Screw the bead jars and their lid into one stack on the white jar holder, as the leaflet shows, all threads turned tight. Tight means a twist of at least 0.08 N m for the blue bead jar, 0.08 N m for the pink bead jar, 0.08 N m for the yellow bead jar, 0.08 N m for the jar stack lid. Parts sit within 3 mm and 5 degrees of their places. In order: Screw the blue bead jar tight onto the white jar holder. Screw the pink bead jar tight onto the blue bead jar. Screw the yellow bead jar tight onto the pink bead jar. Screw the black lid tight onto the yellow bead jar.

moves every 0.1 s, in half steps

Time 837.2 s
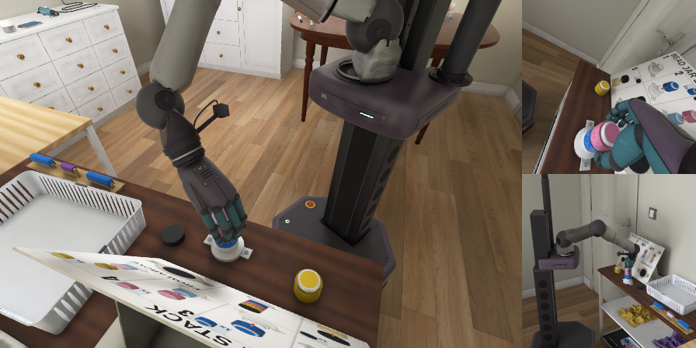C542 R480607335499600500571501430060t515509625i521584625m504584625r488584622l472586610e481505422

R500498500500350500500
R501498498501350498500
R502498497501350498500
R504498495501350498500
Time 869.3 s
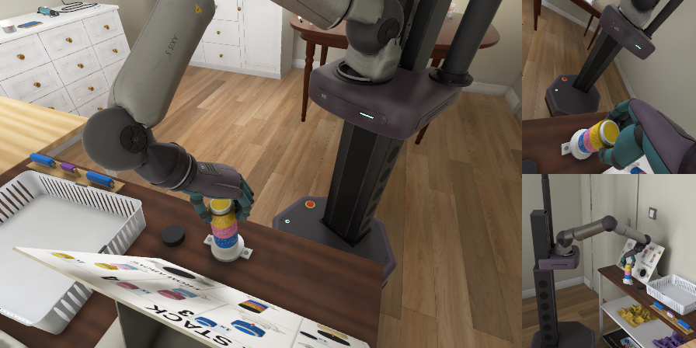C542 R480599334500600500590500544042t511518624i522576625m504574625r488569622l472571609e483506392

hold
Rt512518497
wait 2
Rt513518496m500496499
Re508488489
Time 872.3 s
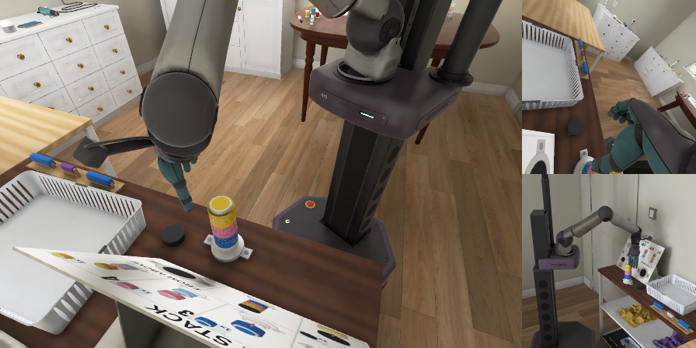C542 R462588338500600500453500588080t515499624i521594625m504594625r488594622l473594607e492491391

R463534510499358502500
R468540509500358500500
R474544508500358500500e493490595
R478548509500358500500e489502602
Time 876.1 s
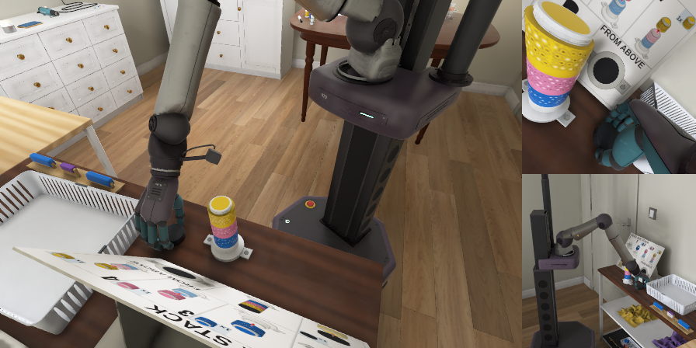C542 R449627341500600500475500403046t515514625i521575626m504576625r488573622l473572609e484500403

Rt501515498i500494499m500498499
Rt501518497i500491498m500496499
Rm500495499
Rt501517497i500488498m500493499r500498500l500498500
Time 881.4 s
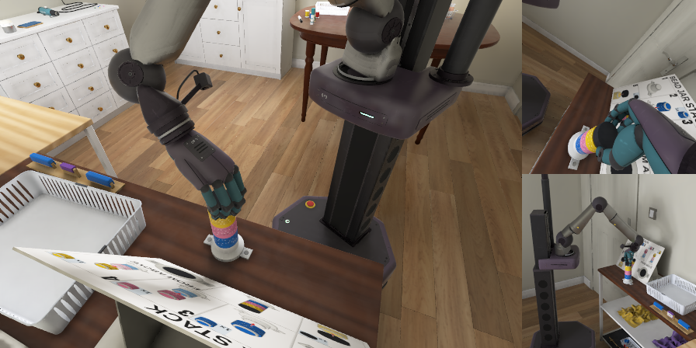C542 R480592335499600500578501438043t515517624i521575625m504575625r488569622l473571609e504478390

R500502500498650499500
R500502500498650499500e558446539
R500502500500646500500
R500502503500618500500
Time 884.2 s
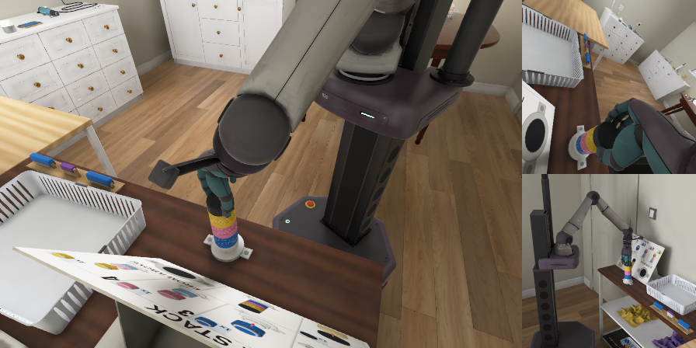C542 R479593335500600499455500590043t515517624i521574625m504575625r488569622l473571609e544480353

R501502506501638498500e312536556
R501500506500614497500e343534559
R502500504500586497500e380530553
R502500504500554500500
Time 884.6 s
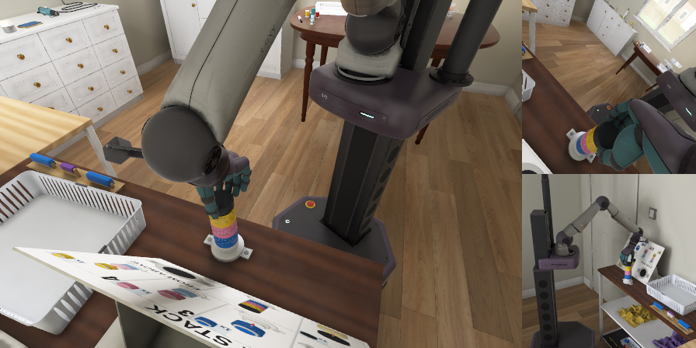C542 R479593335500600500518500598043t514517624i521574625m504575625r488569622l473571609e519485361

R502500504500528500500
Rt503518497i499490498
hold
hold
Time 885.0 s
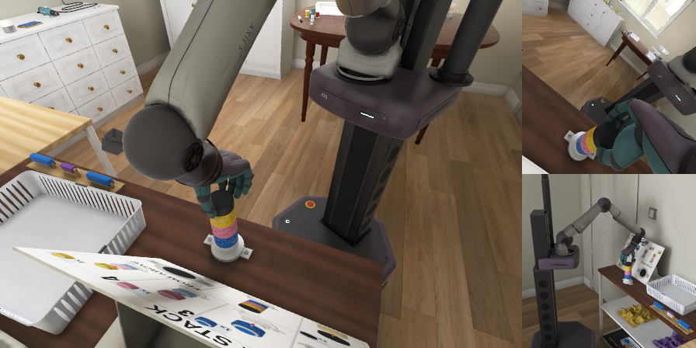C542 R480593335499600500530500595043t515516624i521574625m504575625r488569622l473571609e515486363

Rt501513498i499493499m500496499e488506506
Rt500505500i500497500m500499500
R500502503t500499500i500501500m500501500r500501500l500501500e482506511
R502502501500498500500t500497500i500503500m500503500r500504500l500504500e483506510
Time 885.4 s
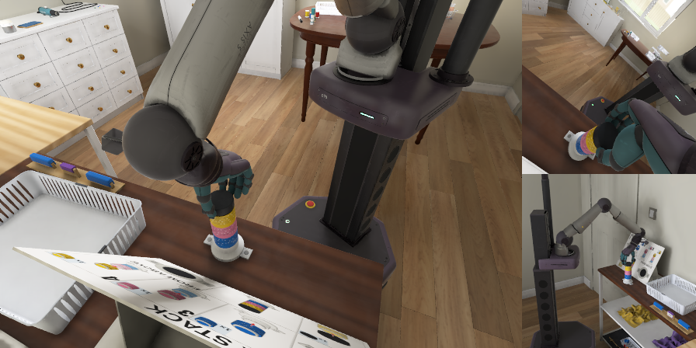C542 R480593335500600500530500595045t515515624i521575625m504575625r488569622l473571609e513486365

Rt500496500i500505500m500505500r500506500l500506500e482506511
R502500501500494500500t500494500i500508500m500507500r500512500l500514500
R500498503500484500500t500496500r500512500e484502515
R500498503500468500500t500498500e483498520
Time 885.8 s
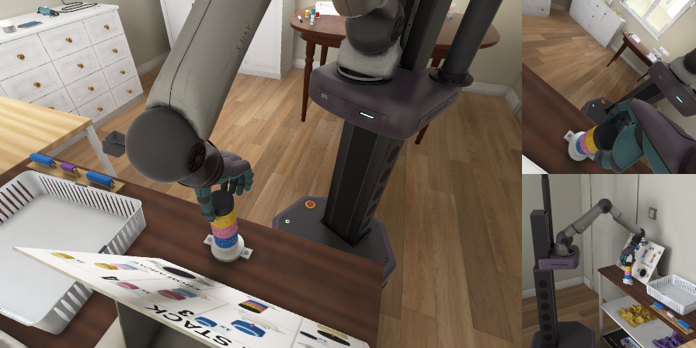C542 R480593335500600500529500596056t515510624i521582625m504581625r488579622l472582610e511486366

R500498500500434500500
R500498500500402500500t500501500
R501496498500374500500
R504496498500358500500
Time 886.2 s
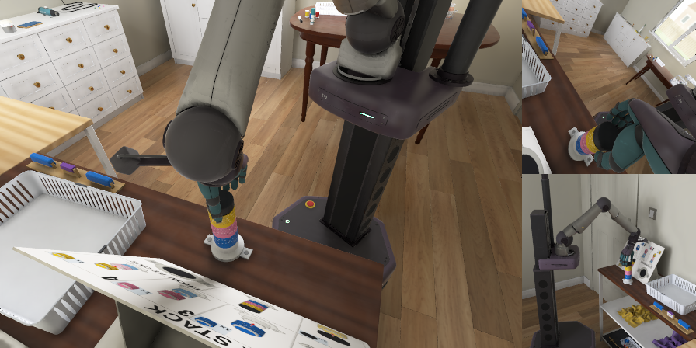C542 R480593335500600500485500599059t515510624i521584625m504583625r488585622l472586609e512483369

R503496500500350500500
R503496500500348500500
R503496502500348500500
R503496502499348502500
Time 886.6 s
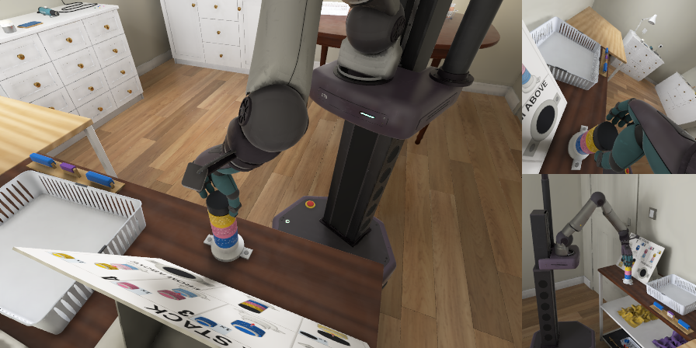C542 R479593335500600500419500558058t515510624i521584625m504583625r488585622l472586609e518474377

R503498502499348502500
R506498502499348502500
R505500504500356500500
R506500505500366500500
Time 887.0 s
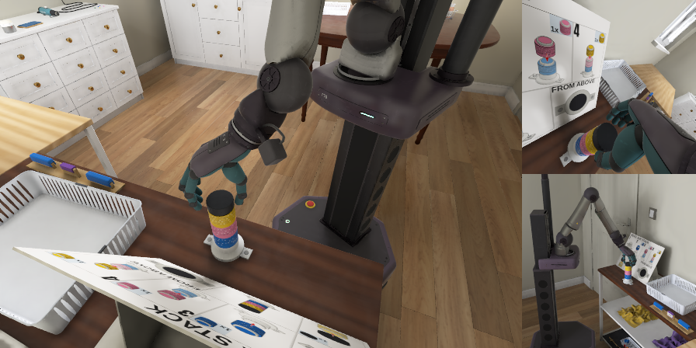C542 R479592334499600499402499481058t515510624i521584625m504583625r488585622l472586609e522466387

R507500508501372498500e461496588
R507502508501374498500e431514611
R504500508501372498500e409534631
R500498507500366500500
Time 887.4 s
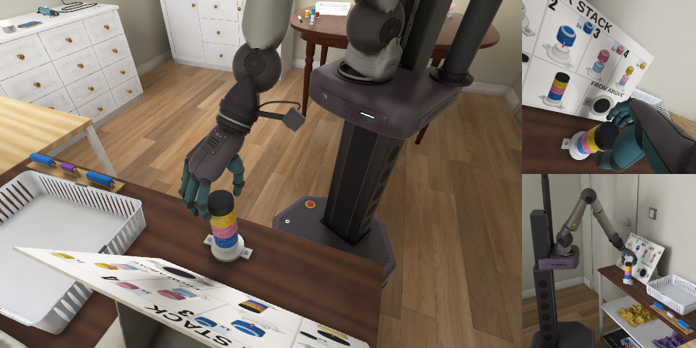C542 R481593334500600501436501423058t515510624i521584625m504583625r488585622l472586609e515467401

R495494506497360500500
R494494505497354500500
R491494506497350500500
R491496506498350499500
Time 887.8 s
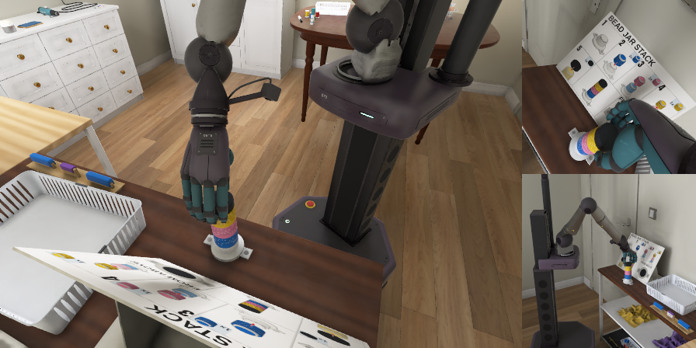C542 R481593335499600501508501400058t515510624i521584625m504583625r488585622l472586609e500477418

R494498505498350499500
R494498505498350499500
R495500504500350497500
R495500504501352498500
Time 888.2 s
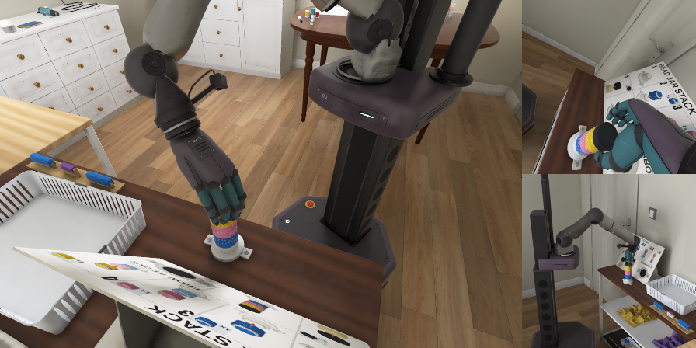C542 R480592335499600500578501437058t515510624i521584625m504583625r488585622l472586609e488491416

R496500502501362498500
R497498500501388498500
R500498500501420498500
R500498500501454498500
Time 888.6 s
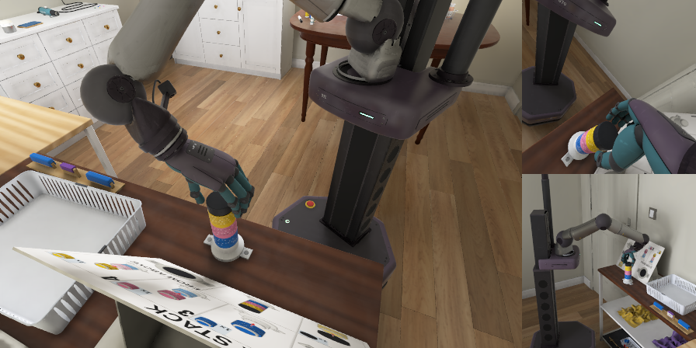C542 R480593335500600500600500498058t515510624i521584625m504583625r488585622l472586609e483500404

hold
hold
R500500500500498500500
hold
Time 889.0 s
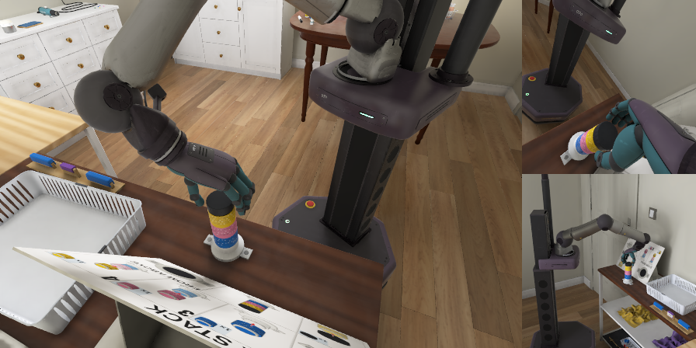C542 R480593335500600500600500508058t515510624i521584625m504583625r488585622l472586609e483501402

hold
R503498500t500506500i500495500m500496500r500495500l500495500
R504498498
Ri500495500m500495500r500495500l500496500
R501498498500502500500t500504500i500495500m500496500r500495500l500496500
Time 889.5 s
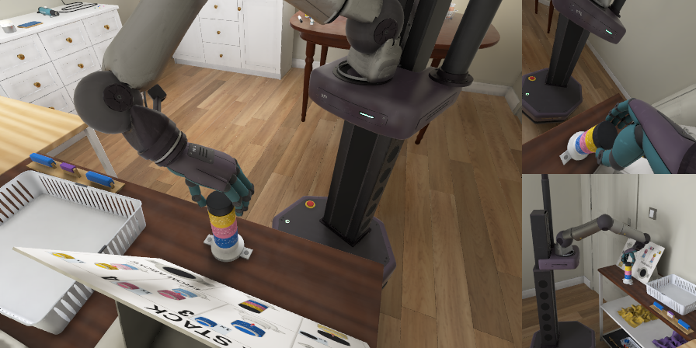C542 R480593335500600500600500508049t515515624i521579625m504579625r488580622l473581609e483502402

Rt500499500i500495500m500496500r500495500l500496500
R502498501i500495500m500496500r500495500l500496500
R502498501499502502500i500501500m500496500r500494500l500496500
R502498501499504502500m500496500r500494500l500496500
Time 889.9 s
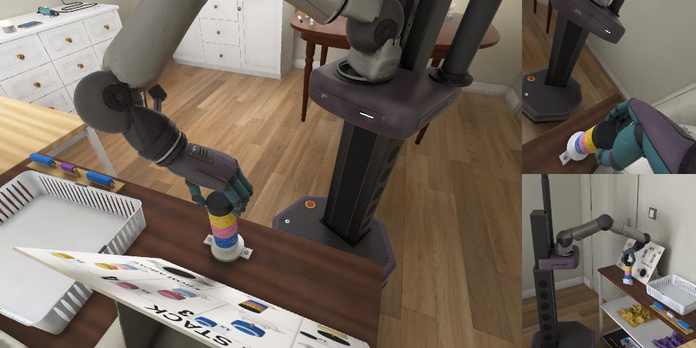C542 R480593335500600500600500507047t515513624i521576625m504575625r488574622l472577609e483501402

R500498500500518500500t500505500i500497500m500501500r500497500l500496500
R502500501500536500500t500512499i500493499m500499499l500498500
R500500503500568500500t501518498i500490499m500497499
R503500502500598500500m500495499
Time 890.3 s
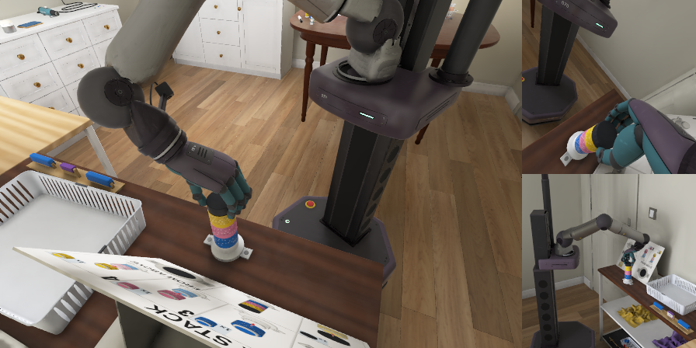C542 R480593334500600500600500491044t515516624i521576625m504575625r488570622l472573609e483500405

R503500502500622500500t502517497i499489498m500494499r500499500l500498500
R503500502500636500500t502517497i499488498
R502500501498644499500i499489498
R502500501498648499500t502518497
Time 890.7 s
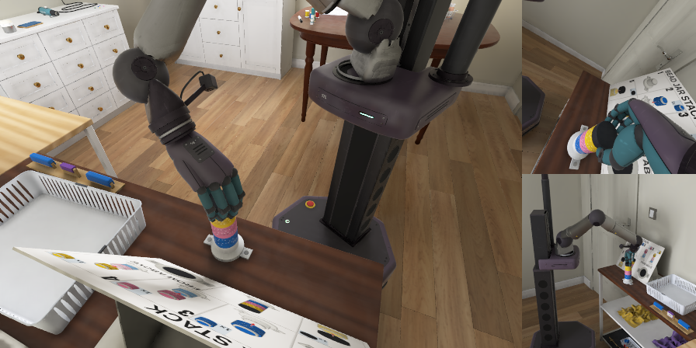C542 R480593335499600500573501431043t515516624i521575625m504574625r488569622l472571609e489491416

R503500502498650499500
R503500502500650500500
R504500501500650500500
R504500501499648502500
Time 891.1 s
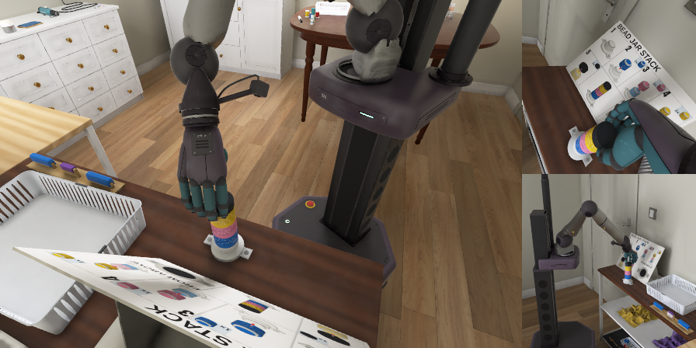C542 R480593335500600501502501400043t514516624i521575625m504574625r488569622l472571609e500478418

R504502501499640502500
R503500502499630502500t505518497e605436371
R503500502499610502500
R505498504500584503500
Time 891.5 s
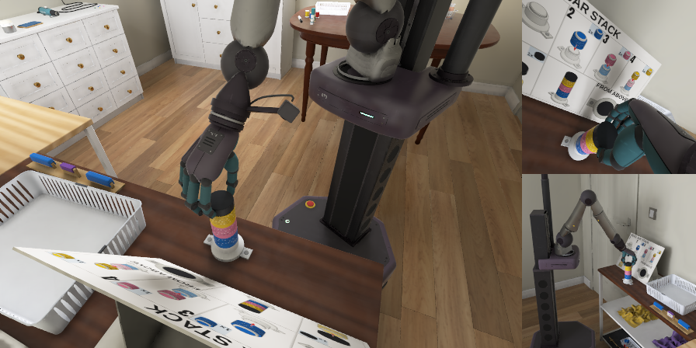C542 R480593335501600500436500423043t513516624i521575625m503574625r488569622l472571609e515467401

R505500504500562503500
R506500502502548501500
R504500501500540500500
R506500499500538500500e524500465
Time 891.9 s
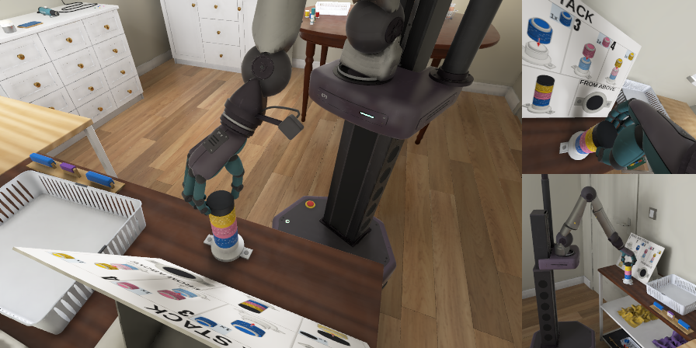C542 R480593335500600500415500447043t515517624i521576625m503574625r488569622l472571609e523465391

R504500498500536500500
R504500498500538500500
R502500497500558500500
R502500497500588500500
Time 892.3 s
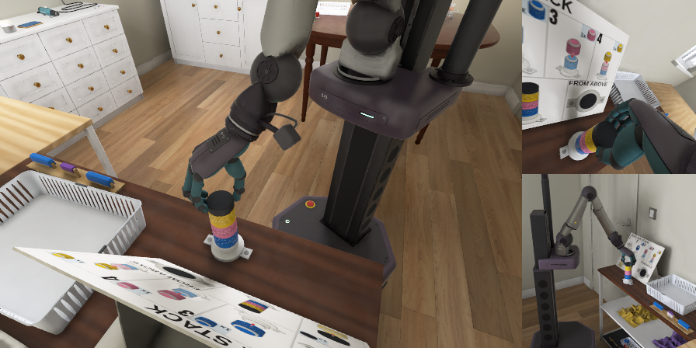C542 R480593335500600499407499463043t515517624i521576625m503574625r488569622l472571609e526465387

R502500497500618500500
R504500498501636498500
R506502499501644498500
R506502499501644498500
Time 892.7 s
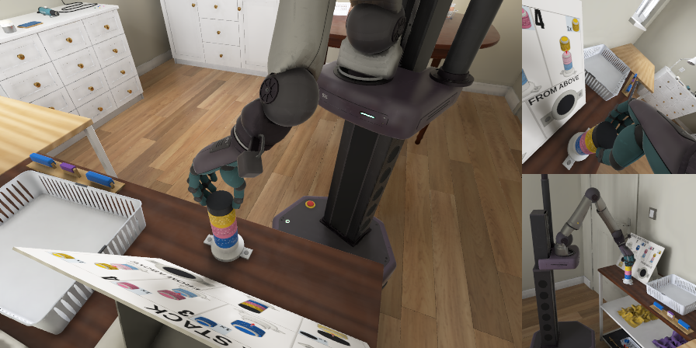C542 R480593335499600499405499531043t515516624i521575625m503573625r488569622l472571609e525470378

R506500499501638498500
R504500498501626498500
R504500498500612497500
R504500498498596499500
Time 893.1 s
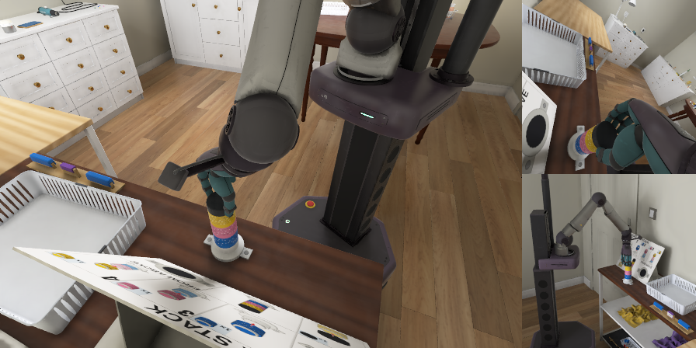C542 R480593335499600500442500581043t515516624i521575625m503573625r488569622l472571609e519477370

R503500500498584499500
R501500498500574500500
R501500498500562500500
R501500498500548500500
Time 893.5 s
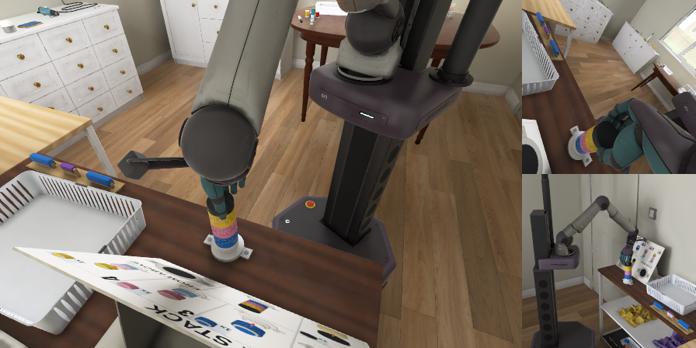C542 R480593335499600500487500599043t512517624i522575625m504575625r488569622l472571609e515483367

R503500500500532500500
Rt509517497m500493499
hold
hold
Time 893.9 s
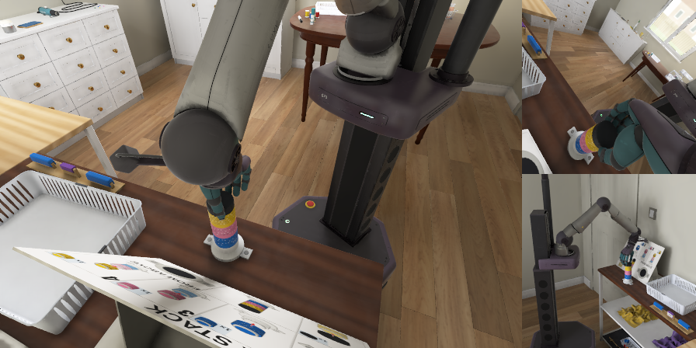C542 R480593335499600500500500600042t511518624i522576626m504575625r488569622l472571609e514484366

R500498500498502499500
Rt510516498i498487498
hold
Ri498488498
R499500502t505507499i499494499m500497499
R499500502500500500500t499500500i501500500m500501500
Rt499497500i500502500m500502500r500503500l500503500
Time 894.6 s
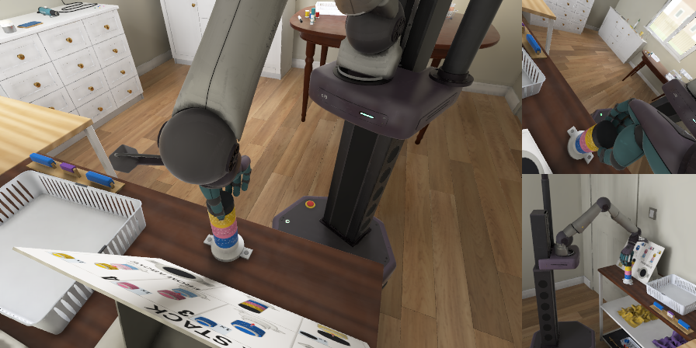C542 R480593335500600500501500600044t512517624i522577626m504576626r488569622l472571609e513484367

Rt500496500i500504500m500504500r500505500l500505500
R500500503500498500500t502489500i499511500m500512500r500513500l500516500
R500498503t502487500i499514500m500514500r500519500l500519499
R500494503t502491500i499509499r500514500
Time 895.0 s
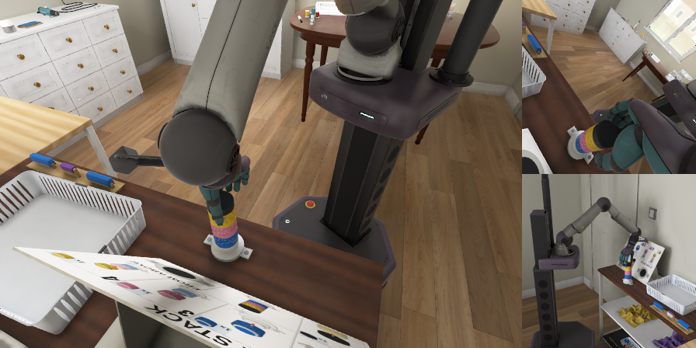C542 R480593335500600500500500600065t513507624i522588626m504587626r488582622l472587610e513484366

R500486503499502502500t502496500i500502499m500504499r500508499
R503472502i500499500
R509454502499502504500
R520442503500502517500
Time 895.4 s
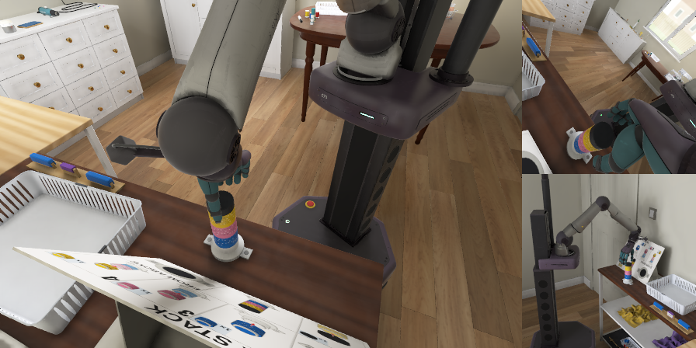C542 R481590335499600500501500600072t515503624i521590625m504591625r488590621l472592608e514483368

R532436501499500534500
R544442501501500558500
R554450501502500577500
R559458502502500584500
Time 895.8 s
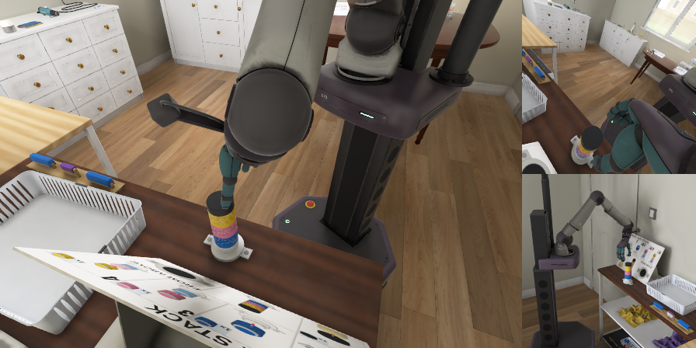C542 R486580334469595501501500600072t515503624i521590626m504591625r488590621l472592608e525475369

R562462501500500580500
R553464503499500562500
R543470502499500542500
R529478502
